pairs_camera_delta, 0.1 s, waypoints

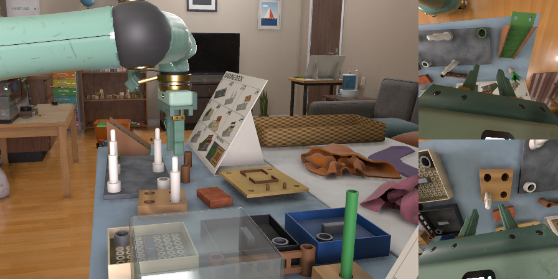R -71 15 913, 0 98 22, -32 -21 92, 46. L -228 -158 1328, 0 98 21, 7 -21 97, 40. Base. Camera 360, 0 -98 -21

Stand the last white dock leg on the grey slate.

R: position x=-1 y=+21 z=+5 rotation rx=-0.3 ry=+0.1 rz=+0.3 | L: position x=+0 y=+0 z=+0 rotation rx=-0.1 ry=-0.4 rz=-0.1 | base forward=+0 left=+0 turn_left=+0.0
